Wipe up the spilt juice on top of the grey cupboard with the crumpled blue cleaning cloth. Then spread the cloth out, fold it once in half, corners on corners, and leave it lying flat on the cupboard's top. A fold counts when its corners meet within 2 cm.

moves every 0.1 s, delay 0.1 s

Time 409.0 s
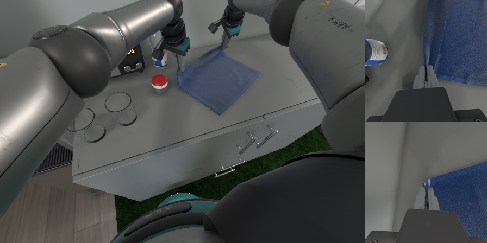C558 R547595412506590544538538416004e550529320 L499594368512595527587503451004e463532291

R523470478487501496500 L524471476495500500500e499480502
R526474475488501497500 L527475474496499501500
R527485474488502498500 L529485472
R529497474488502499500 L530497471499499501500
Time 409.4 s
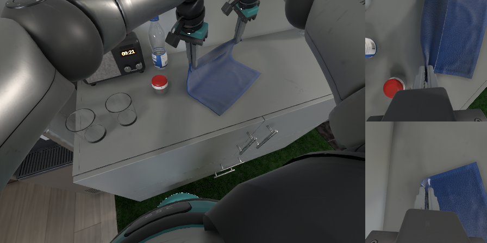C558 R559582401512596525539519410004e553522320 L511581356511598519588500452004e463524291

R526509475489502499500 L527510474500499500500
R525518477490501499500 L526519475501499499500
R522523479492501499500 L523524478503499498500
R518524482494501499500 L520525481504499498500e496511499
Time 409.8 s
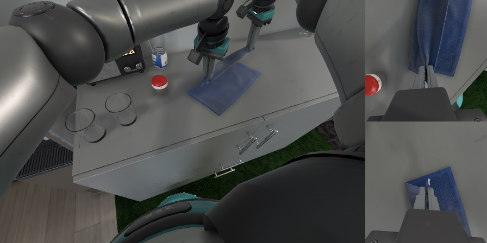C558 R570587391513599509537504407004e558523319 L523586344511597521588500453004e462526291

R517522485496500499500 L517524483504499498500e500510500
R515521487e517503494 L516521485504499498500e501508500
R514521488500500499500e521498493 L514521487503499498500
R512521489501500498500e520500492 L513522487503499498500
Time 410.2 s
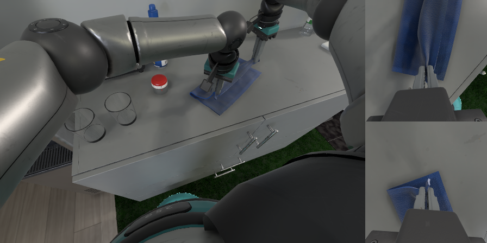C558 R576595385514599504536499407004e566525316 L530595338513596526589500454004e462530291

R509521492501500498500 L510522491503499499500
R505520495 L505520495
R502518497 L501518498
R501515499 L500515499
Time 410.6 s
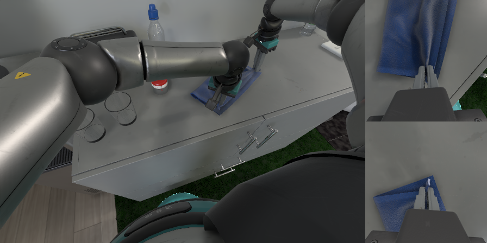C558 R580606381516599505536499407004e572526314 L534605333515594530589500455004e464535290

R500509500 L500509500
R500504500
L500502500500500500500
hold
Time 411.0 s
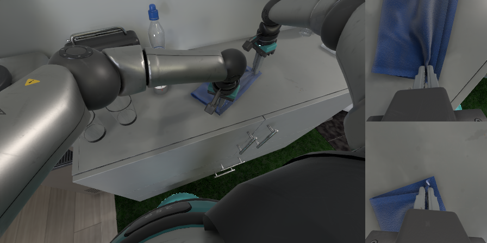C558 R580608381516599506536500407004e571528314 L534608334515594530589500455004e464537290

hold
R501504500500499500540 L500501500500500500540
R501504501 L499501499
R502504502 L498501499
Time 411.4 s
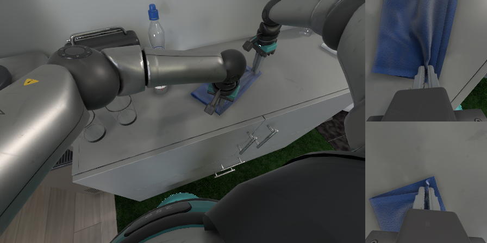C558 R580608381516599506537500407010e572528314 L534608333515594531589500455011e464537290

L498501499
R501504502 L498501499
R502504502 L498501498
R502504502 L497501499
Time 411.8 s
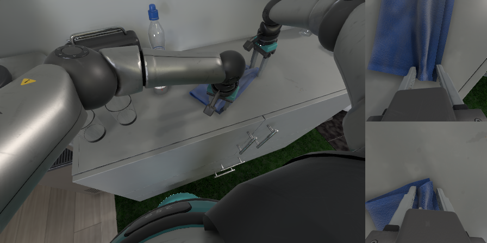C558 R581608382516599506537500407044e570529315 L533608332515594531589500455044e463537290

R502502502 L498499500
R502493502 L500490500
R502482501499501499516 L501479500499500500516
R500472500499501500500 L500472499497500500500
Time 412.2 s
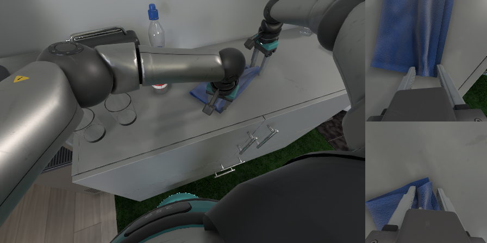C558 R581607382516599506537500407044e570529314 L533606332515594531589500455044e462536290

R498467497499500502500 L498469497495500502500
R496463491498499504500 L495465491492500504500
R495460483497499506500 L492461484490500505500e502474502
R493461474496499506500e527474481 L487463478489500506500
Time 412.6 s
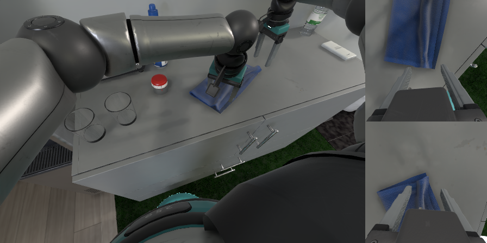C558 R580591380512599503537499407060e575521312 L531590329511597522589500455060e461529291

R491465468496499506500e530480477 L484467475489500506500
R490471465497499506500e532488473 L482472473489500505500
R491476465498499505500e529494474 L482477473490500504500
R492483470498500503500 L485484478493500503500
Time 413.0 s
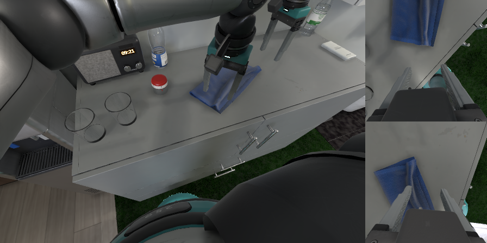C558 R576578367503600499539498408060e588513302 L525578320504600508589500455060e459520291

R494489478498500502500 L489489485495500503500
R497495489 L495495492
R500499496499500501500
hold
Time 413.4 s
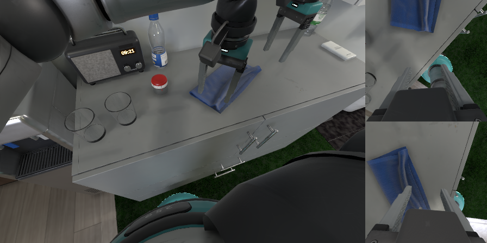C558 R573573357500600498540498408060e595513296 L520572313500600500589500455060e456517291

hold
R497503506500499500460 L506503511503502498460
R493505513500499500460 L513506524506503496460
R491509518500499500460 L519509534509504494460
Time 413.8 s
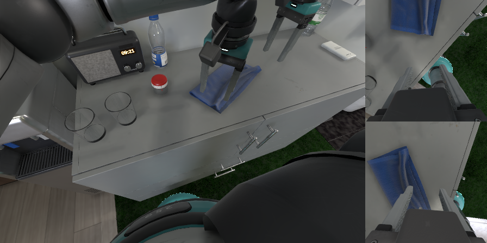C558 R573574359499600497540498408050e594513297 L522573316502600503589500454051e456518291

R490513520500499500462 L522512538512505492462
R490517520501498500500 L522516540514505491500
R490520520501498500500 L522520540514505490500
R491524518501498500500 L521524537515506490500
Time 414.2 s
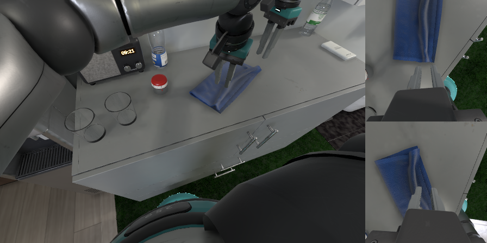C558 R569580368500600498542498409014e587513304 L531579332515597520585498447015e461522291

R491529516501498500500 L520528534517507489500
R493534513501498500500 L517533529519507488500
R495537510501498500500e485514510 L513535523519507488500e486529497
R497535506 L509533513515506490500e487526496
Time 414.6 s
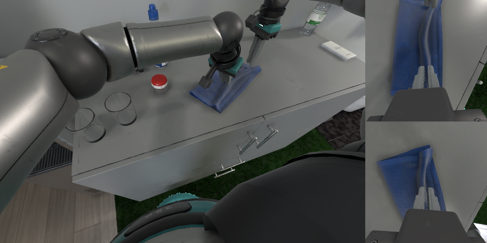C558 R566591374500600498544499410006e578519310 L538590345530588538580498440006e461533291

R499529502501499500500 L505528505510505493500
R500522500 L501522501
R499516500 L499516500
R498513501 L498513501
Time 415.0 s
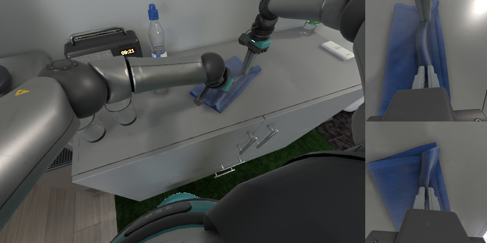C558 R565603375500600499545499411006e575524312 L541602348542577548575500434006e457542289

R498511502 L498512502
R499507502 L499508502
R501502501 L500501502501500500500
R502493500 L501491500
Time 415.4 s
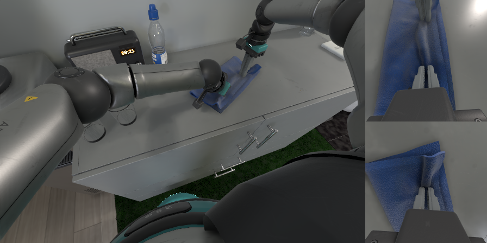C558 R565607376500600500545500411006e573527313 L540607349542577548575500434006e458545288

R502484499 L502482499
R501480498 L502479498
R501481498 L501481497
R501488499 L500489499
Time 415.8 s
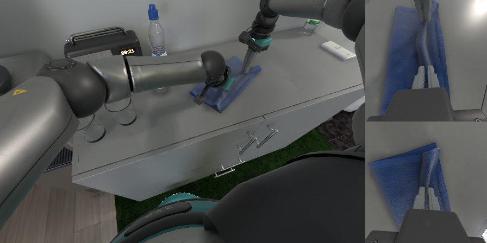C558 R565601375500600500545500411006e575524312 L541600348542576549575500434006e456542289

hold
hold
hold
R500502500500494500537 L500501500500500500537
